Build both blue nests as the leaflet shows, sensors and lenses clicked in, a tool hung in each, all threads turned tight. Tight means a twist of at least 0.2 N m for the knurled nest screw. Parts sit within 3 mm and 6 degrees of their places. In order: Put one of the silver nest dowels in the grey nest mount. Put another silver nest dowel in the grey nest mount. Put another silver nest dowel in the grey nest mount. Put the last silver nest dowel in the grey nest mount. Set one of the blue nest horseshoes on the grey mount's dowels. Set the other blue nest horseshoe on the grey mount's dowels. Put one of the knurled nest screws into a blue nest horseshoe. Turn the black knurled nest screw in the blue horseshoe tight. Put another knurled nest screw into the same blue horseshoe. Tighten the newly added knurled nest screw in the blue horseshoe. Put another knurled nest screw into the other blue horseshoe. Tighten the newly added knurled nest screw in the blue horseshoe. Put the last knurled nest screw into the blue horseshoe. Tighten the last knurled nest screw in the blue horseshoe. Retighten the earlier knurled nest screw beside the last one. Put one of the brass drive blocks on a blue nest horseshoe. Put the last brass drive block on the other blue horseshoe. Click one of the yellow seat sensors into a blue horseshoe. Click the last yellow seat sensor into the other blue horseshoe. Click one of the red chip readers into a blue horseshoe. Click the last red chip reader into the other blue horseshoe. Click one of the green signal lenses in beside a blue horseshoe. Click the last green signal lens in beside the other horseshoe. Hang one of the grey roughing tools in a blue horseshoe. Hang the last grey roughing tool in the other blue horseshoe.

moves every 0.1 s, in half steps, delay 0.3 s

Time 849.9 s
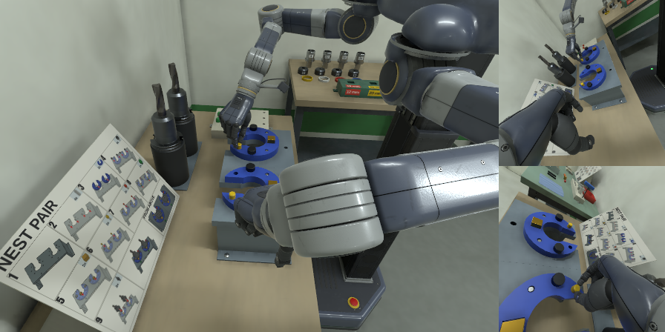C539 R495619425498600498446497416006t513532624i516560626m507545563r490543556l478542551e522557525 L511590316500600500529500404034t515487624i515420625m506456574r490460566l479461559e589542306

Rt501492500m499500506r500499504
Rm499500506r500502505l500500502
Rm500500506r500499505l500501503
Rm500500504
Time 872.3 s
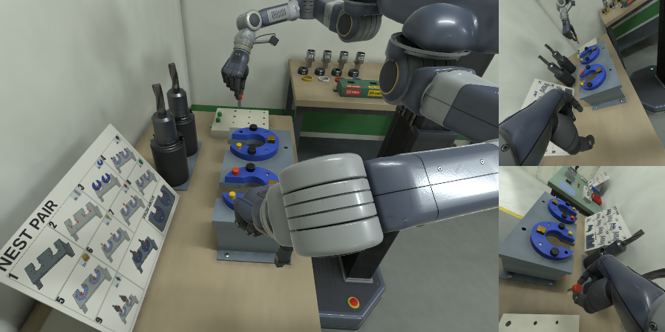C539 R494606477500600501461501408007t516531624i517560625m507545562r490542556l478542551e557547555 L511590316500600500529500404034t515487624i515420625m506456574r490460566l479461559e589542306

R510502418e437480453
R509514450e463498472
R505518483e484506488
R503514500e494508494
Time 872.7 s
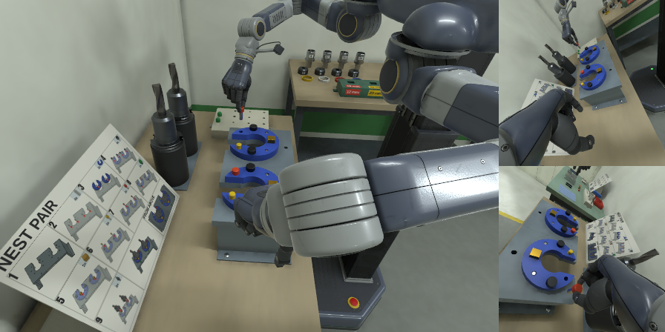C539 R496607452500600501461501408007t516531624i517560625m507545562r490542556l478542551e538541543 L511590316500600500529500404034t515487624i515420625m506456574r490460566l479461559e589542306

Re499504499
hold
hold
hold
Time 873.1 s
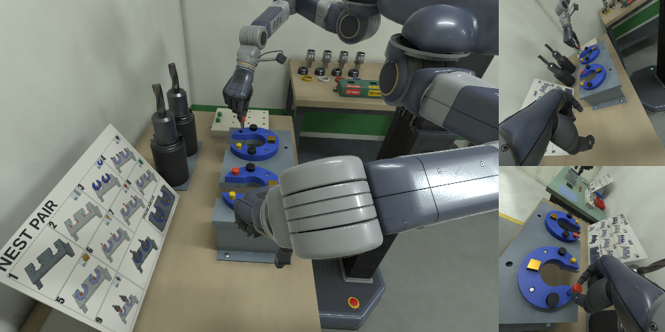C539 R497610448500600500461500408007t516531624i517560625m507545562r490542556l478542551e536541542 L511590316500600500529500404034t515487624i515420625m506456574r490460566l479461559e589542306

hold
hold
R500502500497500503500t502514496r499501499
R497506500
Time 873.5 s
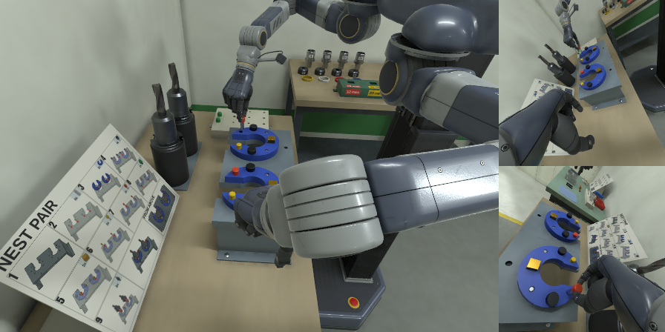C539 R497610448500600500461500408007t516531624i517560625m507545562r490542556l478542551e536541542 L511590316500600500529500404034t515487624i515420625m506456574r490460566l479461559e589542306

R499508501497500503500
R501510501
R503510503
R501510501
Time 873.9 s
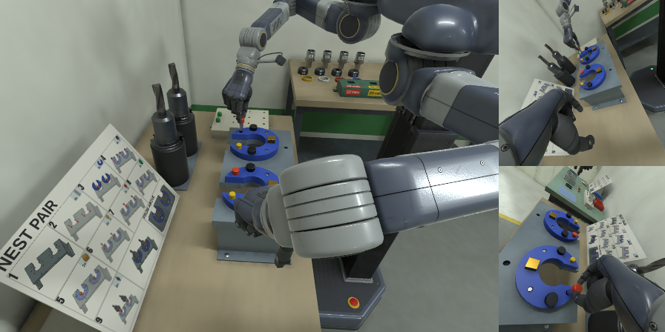C539 R496611447498600499461498408007t516531624i517560625m507545562r490543556l478542551e536543542 L511590316500600500529500404034t515487624i515420625m506456574r490460566l479461559e589542306

R501510501
R501510501
R501506501
hold
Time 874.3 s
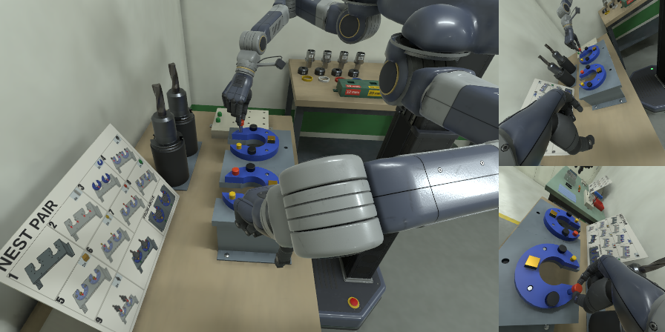C539 R496614447498600499461498408007t516531624i517560625m507545562r490543556l478542551e536545542 L511590316500600500529500404034t515487624i515420625m506456574r490460566l479461559e589542306

hold
R504508501t503518494i502481493m500500501r500500501
R504518501t504530487i505470485
R501524501t505536483i507465480e494512494
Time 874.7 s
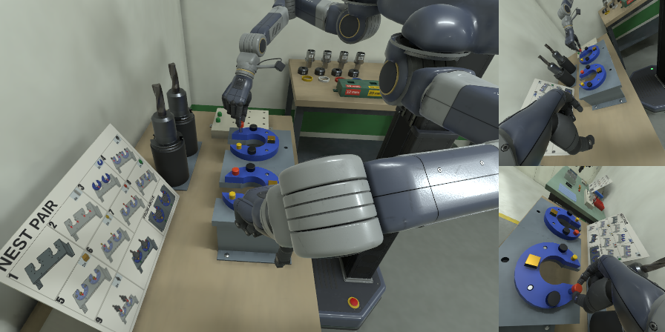C539 R496615447498600498461498408007t516531624i517560625m507545562r490543556l478542551e536545542 L511590316500600500529500404034t515487624i515420625m506456574r490460566l479461559e589542306

R501524501t504536482i508464480e494512497
R501520501t503536483r500501499e496508499
R501516501
R501518501m500500499
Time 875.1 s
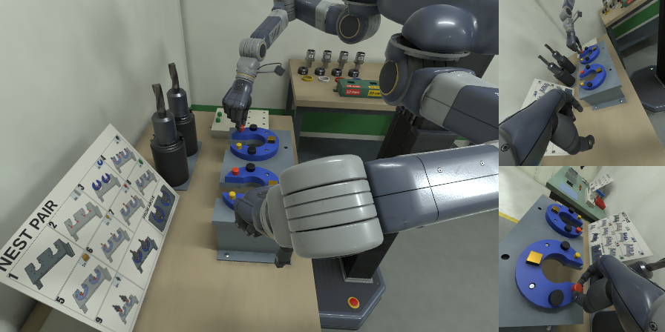C539 R496620447498600499461498408006t518532624i516559625m507545563r490543556l478542551e535548541 L511590316500600500529500404034t515487624i515420625m506456574r490460566l479461559e589542306

R501522501
hold
hold
R501512501
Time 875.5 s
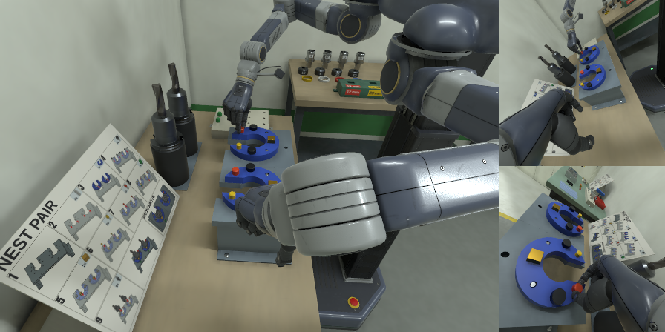C539 R496620447497600498461497408006t518532624i516559625m507545563r490543556l478542551e535548541 L511590317500600500529500404034t515487624i515420625m506456574r490460566l479461559e589542306

R501504501
R501496501
R503490500
hold
hold
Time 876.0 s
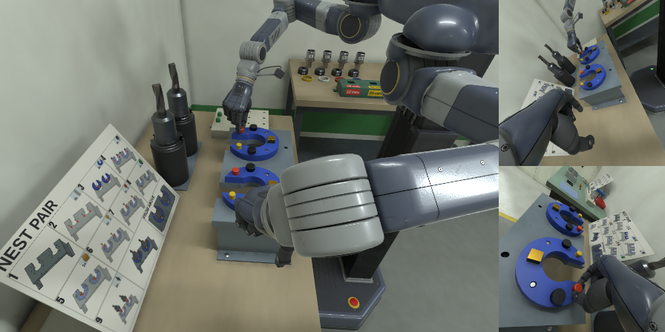C539 R496620447498600498461498408006t518531624i516559625m507545562r490543556l478542551e535548541 L511590316500600500529500404034t515487624i515420625m506456574r490460566l479461559e589542306

hold
R503492500
hold
hold
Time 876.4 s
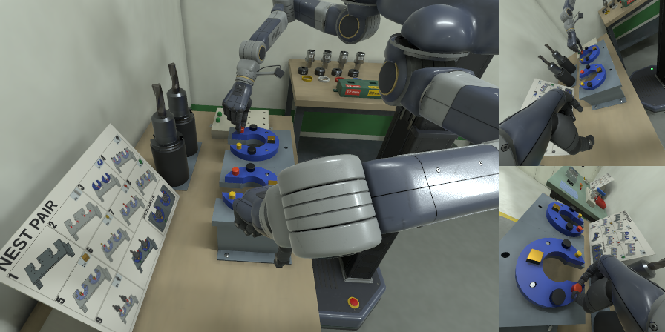C539 R496620447498600499461498408006t518531624i516559625m507545562r490543556l478542551e535548541 L511590316500600500529500404034t515487624i515420625m506456574r490460566l479461559e589542306

Rt500520493i503481492
Rt500501500i500499500
Rt500499500i500501500
Rt500498500i500503500
Rt500498499i499504499
Rt499493500i499509500m500500502r500499502l500499501
Rt498488500i499514500m500499507r500500504l500500503
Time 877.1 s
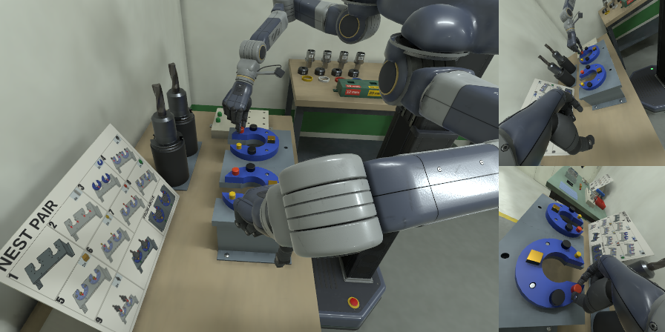C539 R496619447498600498461497408009t518529625i516560625m507545562r490543556l478542551e535547542 L511590316500600500529500404034t515487624i515420625m506456574r490460566l479461559e589542306

Rt498490500m500499505r500499504l500499503
Ri500507500m500499507r500497504l501498506
Rt499499500m499500506r500497504
Rr500499503
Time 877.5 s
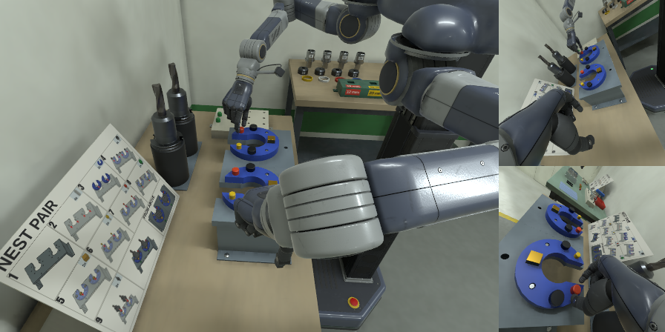C539 R496619447498600498461498408019t517523624i515569625m507544565r490543558l478541552e535547542 L511590316500600500529500404034t515487624i515420625m506456574r490460566l479461559e589542306

Rr500500502l500500502
Rm500500501r500500502
Rr500500502
R501492501m500500501r500500502
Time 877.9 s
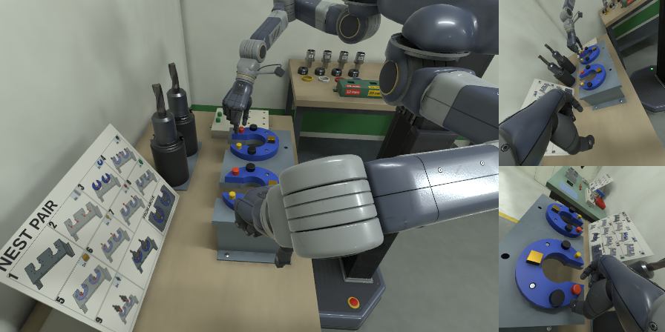C539 R496619447498600498461498408028t516517624i515576625m506543573r490540563l478539559e535547542 L511590316500600500529500404034t515487624i515420625m506456574r490460566l479461559e589542306

R501480501l501500501
R497470514500502500500r500500501
R489464537500504500500e524484518
R481470563500508500500e540490530
R470486585500510500500e550508534
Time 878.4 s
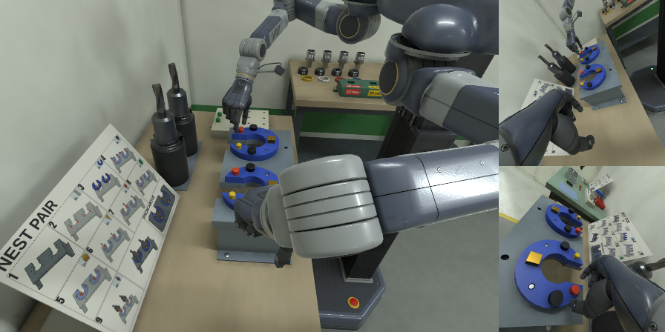C539 R496616448498600498461498408028t516518624i515576625m506543574r490540566l479539560e537546542 L511590316500600500529500404034t515487624i515420625m506456574r490460566l479461559e589542306

R466498595500510497500e549520530
R465500597500510497500e546522527
R464498598500510500500e544518523
R465500597500510500500e540518519
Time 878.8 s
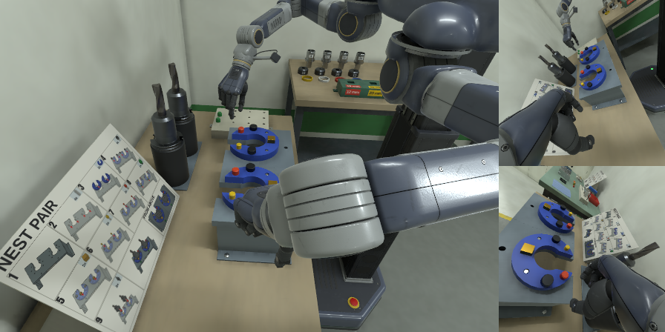C539 R490612463498600499455498411028t516518624i515576625m506543574r490540566l479539560e547546550 L511590316500600500529500404034t515487624i515420625m506456574r490460566l479461559e589542306

R466506598501510499500e531518514
R466514595501512499500e519520507
R468528591501514499500e513522504
R469546584503514500500e510530501
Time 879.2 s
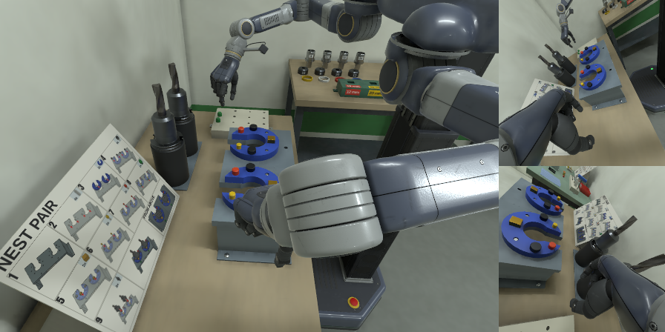C539 R482612484499600499448498414028t516518624i515576625m506543574r490540566l479539560e556551554 L511590316500600500529500404034t515487624i515420625m506456574r490460566l479461559e589542306

R474564570501514501500e506542497
R483582553500514500500e498546493
R489588537501512499500e496546490
R495586520503510500500e496546487
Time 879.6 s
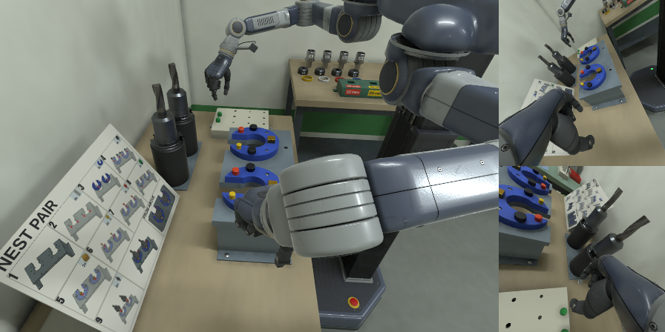C539 R474620503500600499440499420028t516518624i515576625m506543574r490540566l479539560e558558555 L511590316500600500529500404034t515487624i515420625m506456574r490460566l479461559e589542306

R499572507501508501500e497538489
R501548501
R503524500
hold
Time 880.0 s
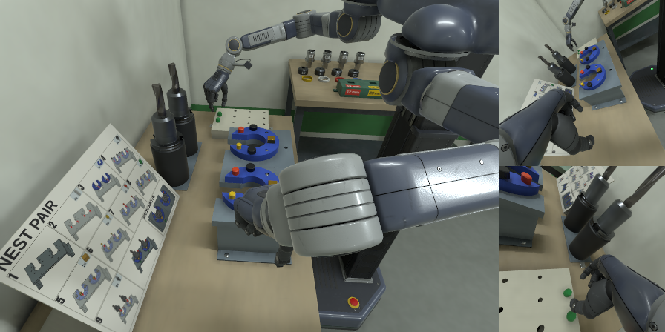C539 R471639510501600500433500426028t516518624i515576625m506543574r490540566l479539560e558568552 L511590316500600500529500404034t515487624i515420625m506456574r490460566l479461559e589542306

hold
hold
hold
hold
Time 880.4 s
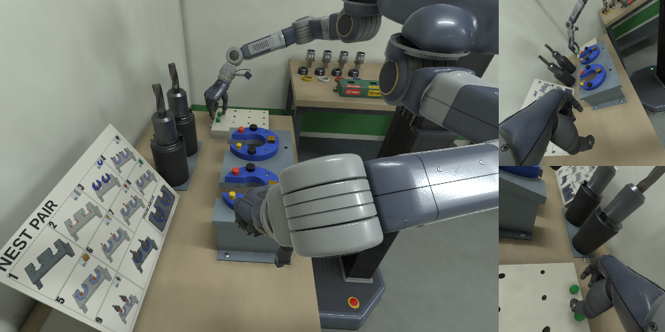C539 R471644510500600500432500426028t516518624i515576625m506543574r490540566l479539560e558570552 L511590316500600500529500404034t515487624i515420625m506456574r490460566l479461559e589542306

R501500501
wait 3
R500506500t499505500i500495500
R499514499
R499518499
R500516500t500504500i500495500
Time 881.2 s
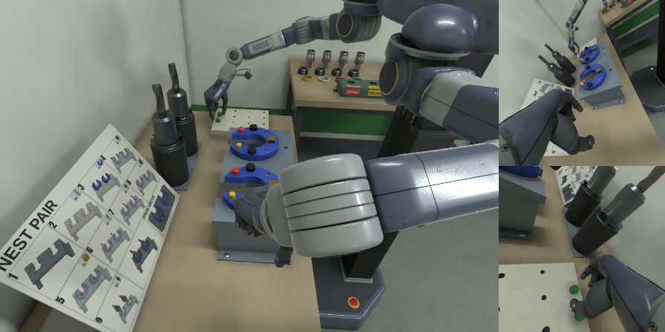C539 R471644510500600500432500426027t515518624i515576625m506543574r490540566l479539560e558570552 L511590316500600500529500404034t515487624i515420625m506456574r490460566l479461559e589542306

R501510501t500504500
Ri500495500
Rt500504500i500495500
Rt500504500i500495500
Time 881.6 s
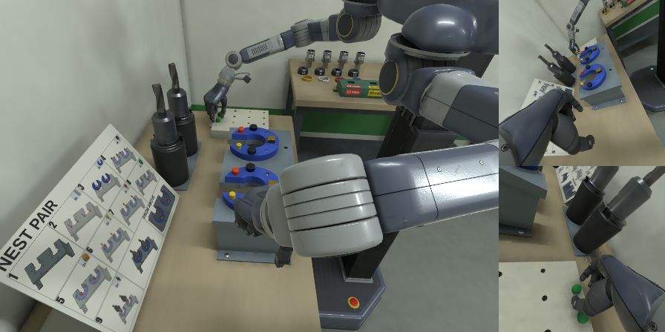C539 R471648510500600500433500426018t515524624i515570625m506543574r490540566l479539560e557573550 L511590316500600500529500404034t515487624i515420625m506456574r490460566l479461559e589542306

Rt500504500i500495500
Rt500504500i500495500
Rt500504500i500495500
Rt500504500i500494500
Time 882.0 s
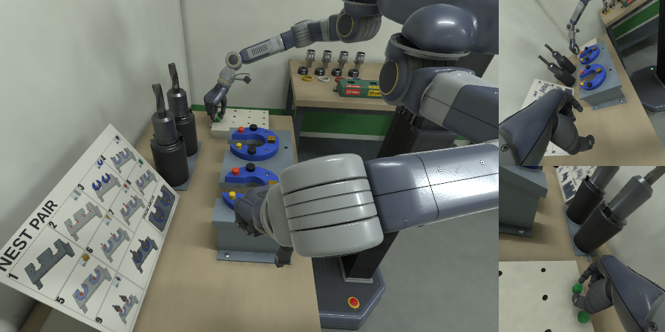C539 R471648510500600500433500426011t515529624i515564625m506543574r490540566l479539560e557573550 L511590316500600500529500404034t515487624i515420625m506456574r490460566l479461559e589542306

Rt501504498i501494498l500500499
Rt501510497i502489496m500500497r500500497l500500497
Rt502516495i503485494
Rt501516495i502486495m500500497r500500497
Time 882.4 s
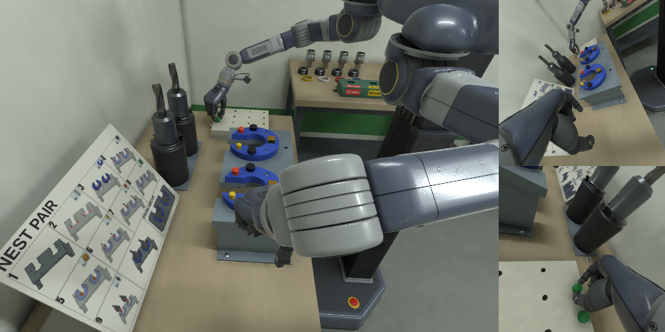C539 R471648510500600500432500426008t515530625i515561626m506543574r490540566l479539560e557573550 L511590316500600500529500404034t515487624i515420625m506456574r490460566l479461559e589542306

Rt501516495i502486495m500500497r500500497l501501497
Rm500500497
R503496500m500500497r500500497
R503486500m500500497r500500497l500500498
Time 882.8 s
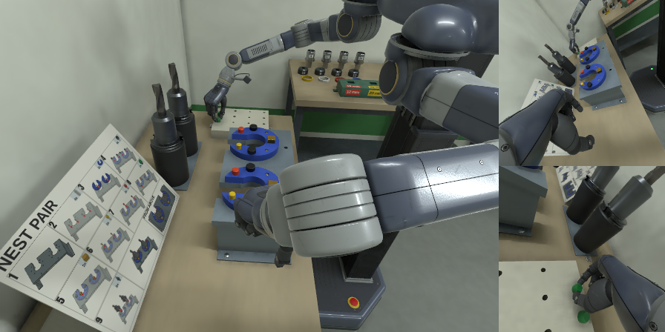C539 R471648510500600500432500426006t515531624i516560625m506544571r490540562l479539556e557573550 L511590316500600500529500404034t515487624i515420625m506456574r490460566l479461559e589542306

R501470501
R501446499m500500497r500501497l500500498e500464511
R503422497500498500500e502448516
R510408490500494500500m500500497l500501498e505446515
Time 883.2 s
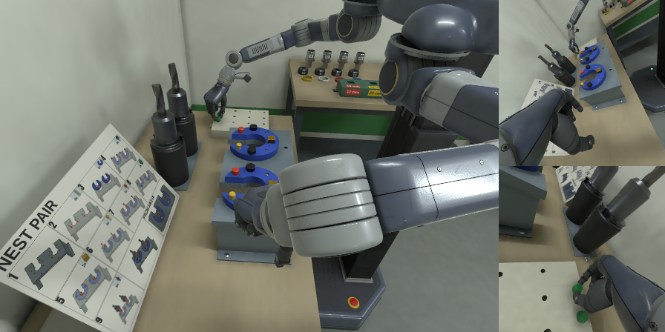C539 R471645510500600500433500426006t515531624i516560625m506544567r490540559l479540553e557571551 L511590316500600500529500404034t515487624i515420625m506456574r490460566l479461559e589542306

R515402484500494500500e504448513
R524406473500494500500m500501498r500501499e509448511
R533416457499492499500e510446510
R547440440499492499500
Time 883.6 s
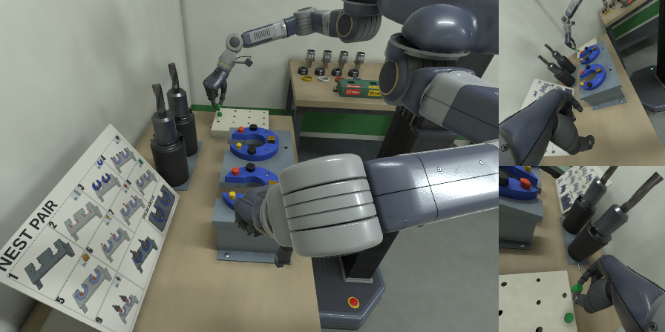C539 R472626508500600500435500424006t515531624i516560625m506544564r490541557l478541551e559559555 L511590316500600500529500404034t515487624i515420625m506456574r490460566l479461559e589542306

R555464428500492500500m500500499r499502499l500501500
R558482420500492500500e500474500
R558494414499492499500e491476497
R555500411499494499500e476472491
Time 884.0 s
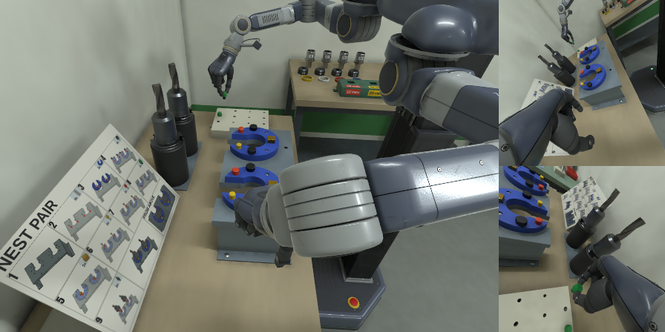C539 R482612495500600500439500420007t515531624i516560625m506545563r490542556l478541551e562549556 L511590316500600500529500404034t515487624i515420625m506456574r490460566l479461559e589542306

R551500410500494500500e466472486
R548500410499494501500e457472481
R545500407497494500500e447476474
R544498406500494500500
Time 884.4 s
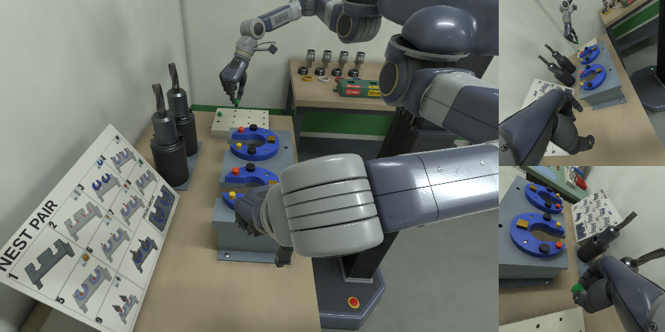C539 R494611476500600501444500417007t515531624i516560625m506545562r490543556l478542551e557542555 L511589316500600500529500404034t515487624i515420625m506456574r490460566l479461559e589542306

R541500406500496500500
R539498405497496500500
R539498405499494499500e424506441
R538498406500494500500e424512432
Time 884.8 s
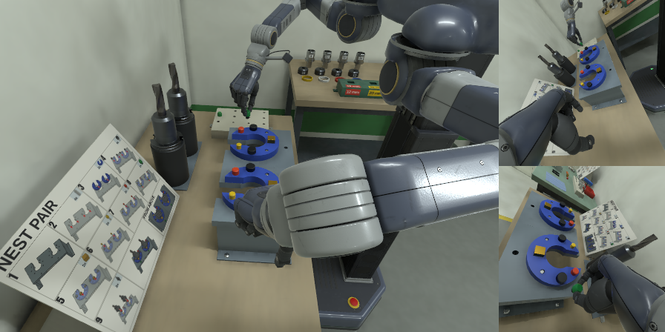C539 R503612455500600500447500415007t515531624i516560625m506545562r490543556l478542551e543537547 L511590316500600500529500404034t515487624i515420625m506456574r490460566l479461559e589542306

R536498405499496501500e426520424
R536498405499496501500
R538500406500494500500
R538500406500494500500e443518406
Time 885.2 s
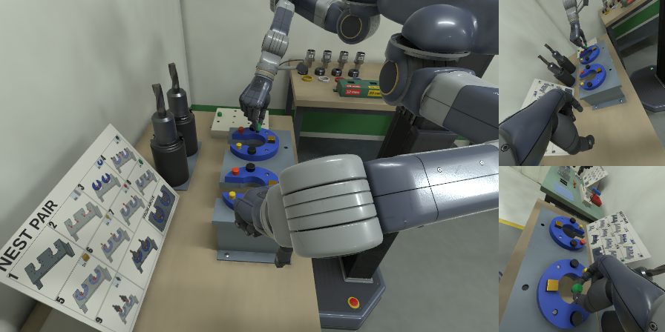C539 R511611433500600500451500413007t515531624i516560625m506545562r490543556l478542551e527540532 L511590316500600500529500404034t515487624i515420625m506456574r490460566l479461559e589542306

R538498406500494500500e452512400
R538498406e461516393
R538500406499496501500e471516392
R538498406499494501500e480514397
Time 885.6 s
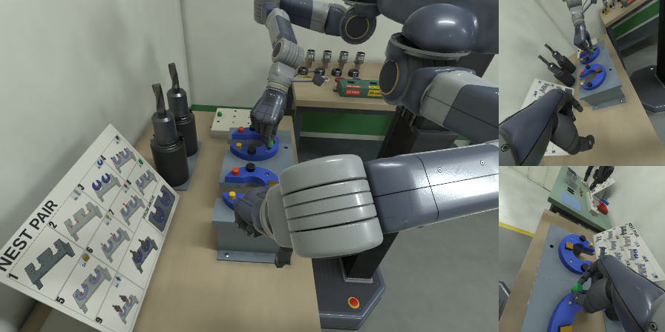C539 R519611411500600501455501411007t515531624i516560625m506545562r490543556l478542551e514544510 L511590316500600500529500404034t515487624i515420625m506456574r490460566l479461559e589542306

R538500409497494500500e488514400
R533520423497494500500e497520414 Le496500499
R524536443500494500500
R514538471
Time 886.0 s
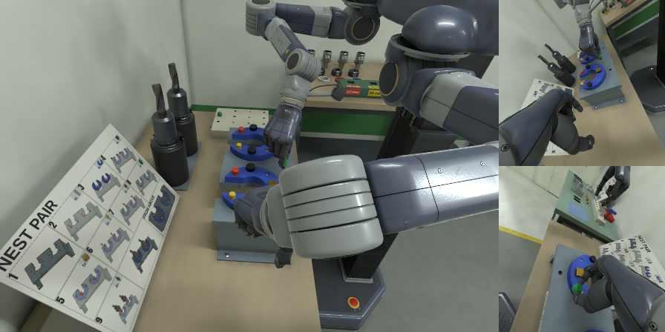C539 R528612390500600500459500409007t515531624i516560625m506545562r490543556l478542551e510548487 L511590316500600500529500404034t515487624i515420625m506456574r490460566l479461559e589542306

R506530494499498501500
R501516501
R500504503
hold
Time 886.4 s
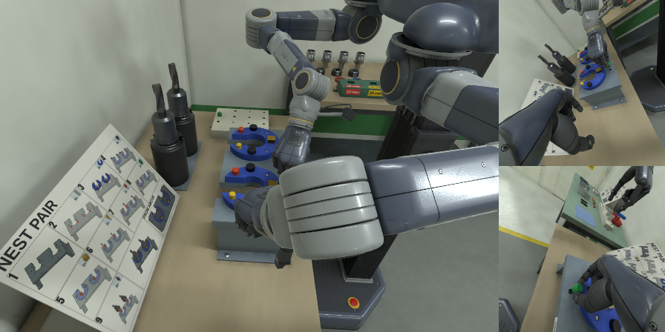C539 R531619382500600501461501408007t515531624i516560625m506545562r490543556l478542551e510553478 L511590316500600500529500404034t515487624i515420625m506456574r490460566l479461559e589542306

hold
hold
hold
hold
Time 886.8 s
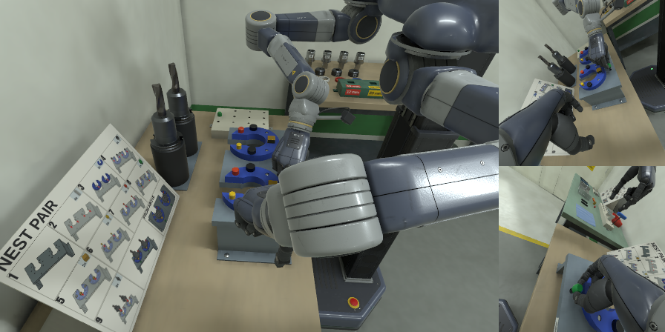C539 R531620382500600500461500408007t515531624i516560625m506545562r490543556l478542551e510553478 L511590316500600500529500404034t515487624i515420625m506456574r490460566l479461559e589542306

R501506501
R501512501
R501512501
R501512501
R501514501
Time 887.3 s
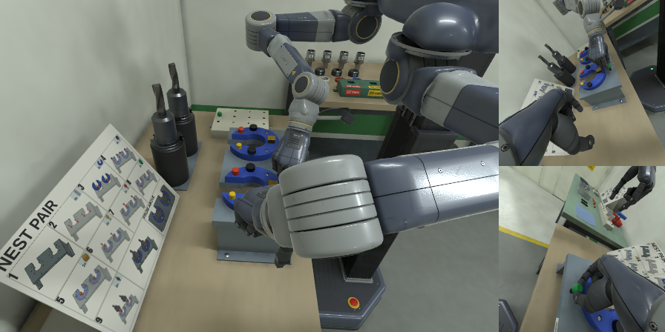C539 R531621382500600500461500408007t515531624i516560625m506545562r490543556l478542551e510554478 L511590316500600500529500404034t515487624i515420625m506456574r490460566l479461559e589542306

R504514501
R504508501
hold
hold
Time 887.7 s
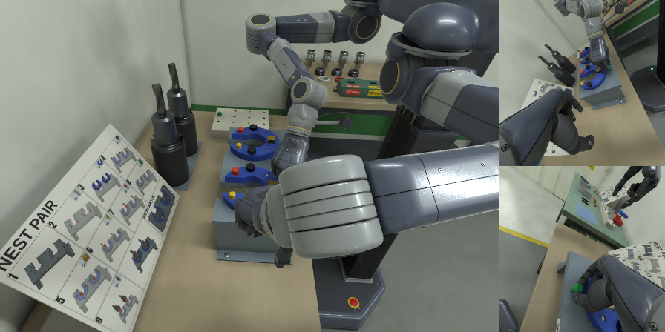C539 R530624382500600500461500408007t515531624i516560625m506545562r490543556l478542551e511556478 L511590316500600500529500404034t515487624i515420625m506456574r490460566l479461559e589542306

R503502503t503519494i503482493m500500501
R503508503t505531487i506471486r500500501e500500497
R503512500t506536483i507465481e499500499
R504514501t506537482
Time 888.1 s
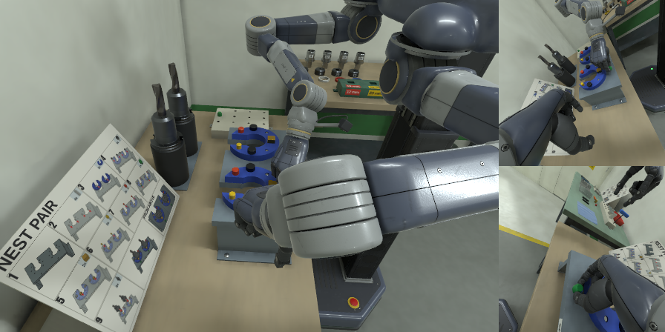C539 R530625382500600500461500408007t514531624i516560625m506545562r490543556l478542551e511557477 L511590316500600500529500404034t515487624i515420625m506456574r490460566l479461559e589542306

R503518503r500500499
R503520503i507465481
R504520501t505536483m500500499
R504518501
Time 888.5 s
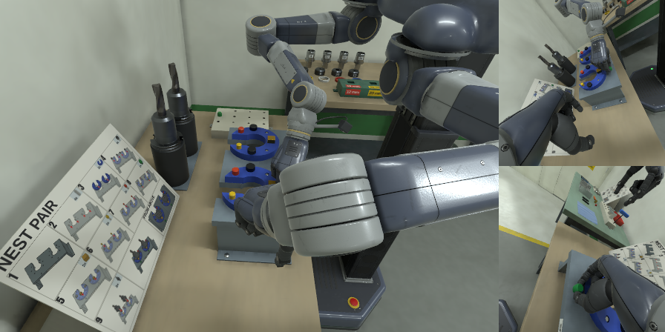C539 R530626382500600499461499408005t514532624i516560625m506545563r490543557l478542551e511557477 L511590317500600500529500404034t515487624i515420625m506456574r490460566l479461559e589542306

R504510501
R504504501
R504496501
R504490501
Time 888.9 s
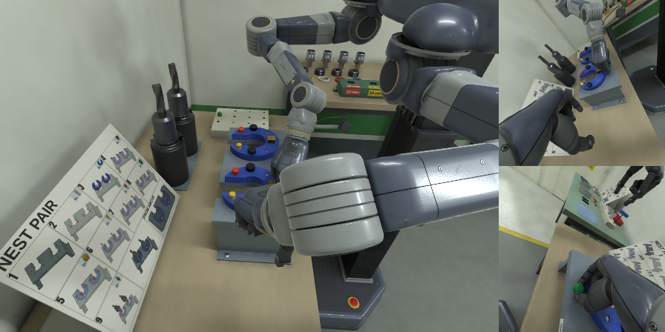C539 R530626382500600500461499408005t514532624i516560625m506545562r490543556l478542551e511557477 L511590316500600500529500404034t515487624i515420625m506456574r490460566l479461559e589543306

R504490501
hold
hold
hold
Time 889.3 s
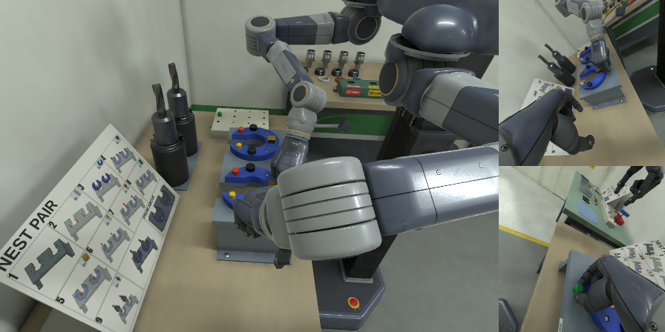C539 R530626382500600500461500408006t514532624i516560625m506545562r490543556l478542551e511557477 L511590316500600500529500404034t515487624i515420625m506456574r490460566l479461559e589543306

hold
Rt503519493i504480492
Rt500501500i500499500
Rt500499500i499501500
Rt499498500i498503500
Rt500497499i499504499
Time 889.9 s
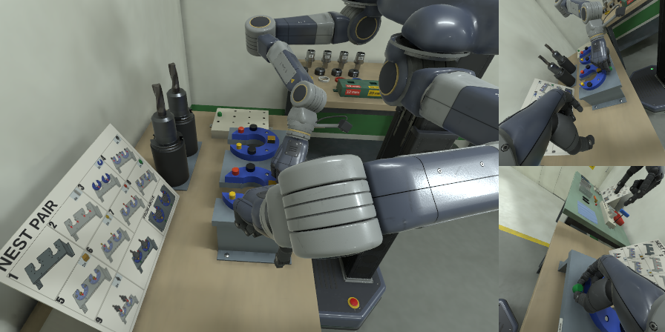C539 R530626382500600500461500408006t514532624i517561625m506545562r490543556l478542551e511557477 L511590316500600500529500404034t515487624i515420625m506456574r490460566l479461559e589542306

Rt501492500i500508500m500500502r500499502l500499501
Rt501487500i500513500m500499507r500497503l501498505
Rm500499506r500498506l500499503
Rm500500506r500499504l501499506
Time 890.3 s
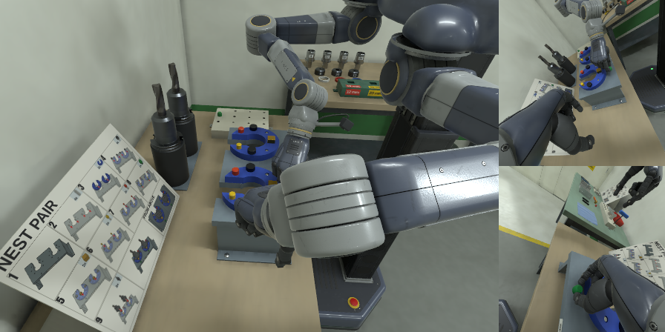C539 R531624381500600500462500408011t513529624i515564625m506545562r490543556l478542551e511556477 L511590316500600500529500404034t515487624i515420625m506456574r490460566l479461559e589542306

Rm500500506l501499504
Rr500500502
Rr500500502l500500502
Rr500500502l500500501
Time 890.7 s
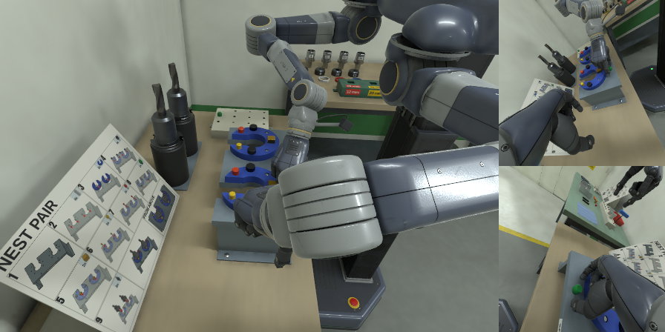C539 R531625381500600500461500408027t514518624i515576625m506544569r490540561l478540555e511556477 L511590316500600500529500404034t515487624i515420625m506456574r490460566l479461559e589542306

Rt501501501m500500501r500500502l500500501
R501492501r500500502
R501478501r500500502
R499458510500498500500e496466510
R493436524500496500500
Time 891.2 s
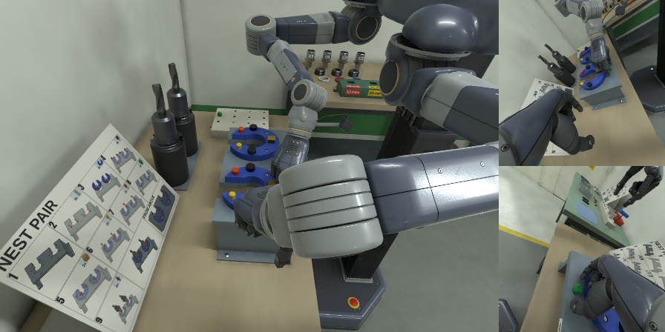C539 R531625382500600500461500408029t514517624i515576625m506544574r490540564l478539559e511556477 L511590316500600500529500404034t515487624i515420625m506456574r490460566l479461559e589542306

R484440548500496500500
R472466578500494500500e503474589
R462488597500494500500e510480610
R462496603500494500500e520482614
